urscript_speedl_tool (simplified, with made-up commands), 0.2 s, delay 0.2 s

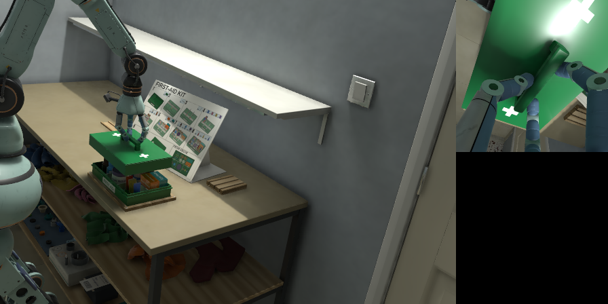R -252 597 1493, -1 100 1, 78 0 63, 39, tips 0 -6 146, 33 21 147, -33 21 147. Base. Camera 779, 5 38 93, 99 -14 0

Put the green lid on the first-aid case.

speedl(in_tool([0.000, 0.000, 0.000, 0.00, 0.00, 0.00]), a=5)
rq_move(211)
set_thumb([0.000, 0.000, 0.000])
set_index([0.000, 0.000, 0.000])
set_middle([0.000, 0.000, 0.000])
set_base([0.000, 0.000, 0.00])
